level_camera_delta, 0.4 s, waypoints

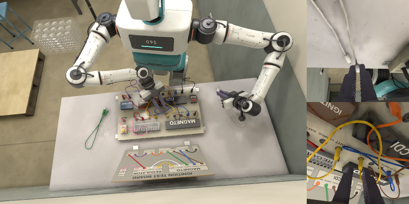R -21 927 308, 39 74 -55, 84 -3 55, 21. L 317 956 419, -25 73 64, -93 2 -38, 10. Base. Camera 1017, -8 93 36, 100 9 0

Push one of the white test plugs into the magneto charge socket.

R411468505546509495500 L424441469466498477491 B500500500
